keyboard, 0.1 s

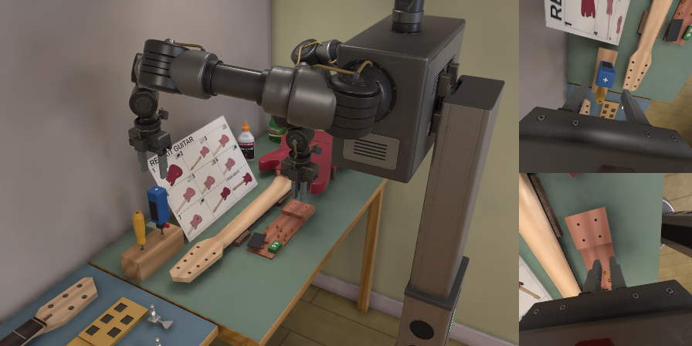R 116 843 1338, 1 100 0, 86 -1 -52, 16. L -299 664 1192, 0 100 1, 85 0 -53, 60. Base. Camera 951, -1 49 87, 100 1 0

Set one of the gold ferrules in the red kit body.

R> a5 f12 s13 x1 L> a1
